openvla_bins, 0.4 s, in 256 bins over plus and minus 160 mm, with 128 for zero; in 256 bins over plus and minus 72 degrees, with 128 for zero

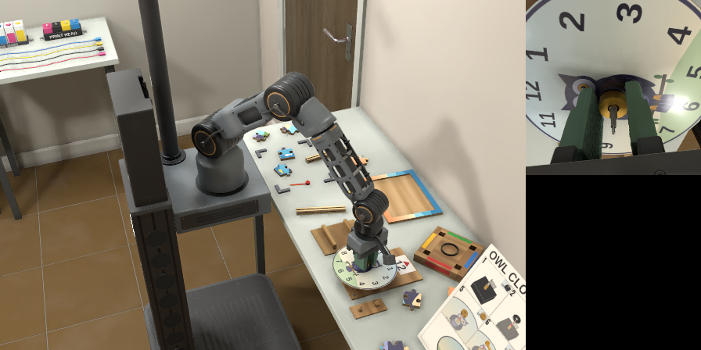R 273 228 1650, 3 79 61, -82 37 -43, 23. Base. Camera 1265, -3 -79 -61

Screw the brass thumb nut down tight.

128 128 128 131 194 179 47 128 128 128
